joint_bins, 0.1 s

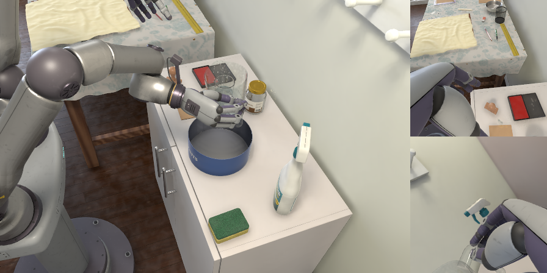R joints -32 42 93 69 -69 21, 655 -86 251, 95 19 -26, 20 -98 3, 2, tips 14 42 136, 23 60 137, 5 62 138, -13 61 133. L joints -25 13 96 -45 82 157, 497 273 320, 50 -17 -85, 33 -87 37, 106, tips 17 12 136, 28 -115 137, 5 -116 138, -18 -116 134. Camera 395 -720 887, 17 64 -75, 97 -22 3

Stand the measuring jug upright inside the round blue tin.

128 127 133 128 127 136 0 129 128 128 128 129 129 128 128 128 128 128 128 128 128 128 128 128 128 255 128 128 128 128 128 128 128 128 128 128 128 128
